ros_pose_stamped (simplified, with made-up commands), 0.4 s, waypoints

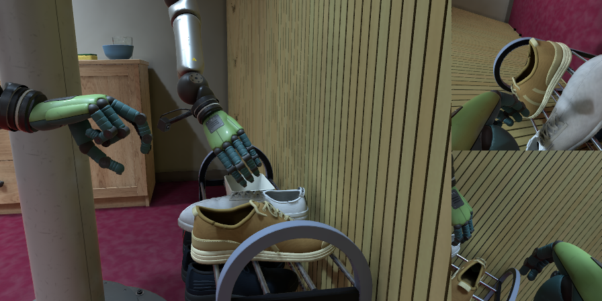R 288 -184 609, 58 17 -80, 77 22 60, 37, tips 15 21 124, 23 72 125, 7 73 125, -10 40 66, -21 39 59. L 414 62 516, 51 23 -83, -32 95 7, 71, tips 15 -4 124, 21 -90 125, 4 -90 125, -13 -90 122, -27 -91 108. Camera 536 -641 727, -21 95 -22, 98 21 -2
right_pose: {position: {x: 0.2880, y: -0.1838, z: 0.6085}, orientation: {x: 0.570, y: 0.757, z: 0.255, w: 0.192}}
right_gripper: {position: 0.0366}
right_thumb: {thumb_x: 0.0150, thumb_y: 0.0211, thumb_z: 0.1238}
right_index: {index_x: 0.0234, index_y: 0.0725, index_z: 0.1249}
right_middle: {middle_x: 0.0066, middle_y: 0.0728, middle_z: 0.1252}
right_ring: {ring_x: -0.0098, ring_y: 0.0404, ring_z: 0.0656}
right_little: {little_x: -0.0211, little_y: 0.0390, little_z: 0.0594}
left_pose: {position: {x: 0.4144, y: 0.0624, z: 0.5156}, orientation: {x: -0.145, y: 0.946, z: 0.078, w: 0.281}}
left_gripper: {position: 0.0708}
left_thumb: {thumb_x: 0.0152, thumb_y: -0.0039, thumb_z: 0.1244}
left_index: {index_x: 0.0213, index_y: -0.0896, index_z: 0.1252}
left_middle: {middle_x: 0.0042, middle_y: -0.0898, middle_z: 0.1255}
left_ring: {ring_x: -0.0128, ring_y: -0.0901, ring_z: 0.1219}
left_little: {little_x: -0.0273, little_y: -0.0913, little_z: 0.1085}

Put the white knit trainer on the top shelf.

right_pose: {position: {x: 0.2879, y: -0.1840, z: 0.6086}, orientation: {x: 0.570, y: 0.757, z: 0.255, w: 0.192}}
right_gripper: {position: 0.0368}
right_thumb: {thumb_x: 0.0152, thumb_y: 0.0212, thumb_z: 0.1238}
right_index: {index_x: 0.0234, index_y: 0.0724, index_z: 0.1249}
right_ring: {ring_x: -0.0098, ring_y: 0.0404, ring_z: 0.0639}
right_little: {little_x: -0.0208, little_y: 0.0389, little_z: 0.0593}
left_pose: {position: {x: 0.3779, y: 0.0842, z: 0.5695}, orientation: {x: -0.188, y: 0.940, z: -0.024, w: 0.285}}
left_gripper: {position: 0.0704}
left_thumb: {thumb_x: 0.0153, thumb_y: -0.0041, thumb_z: 0.1244}
left_index: {index_x: 0.0213, index_y: -0.0899, index_z: 0.1252}
left_middle: {middle_x: 0.0042, middle_y: -0.0901, middle_z: 0.1255}
left_ring: {ring_x: -0.0127, ring_y: -0.0902, ring_z: 0.1219}
left_little: {little_x: -0.0272, little_y: -0.0913, little_z: 0.1087}
